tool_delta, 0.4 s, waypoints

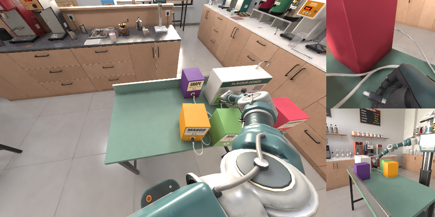R 579 678 461, 49 82 29, 46 4 -89, 4, tips 16 33 124, 16 58 125, 6 45 63, -11 43 56, -22 42 51. Base. Camera 691, 0 79 61, 100 0 0

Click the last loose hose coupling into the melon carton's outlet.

R508498493500497499496t500517495i502487495m500500500r500500500l501500501 B500500500
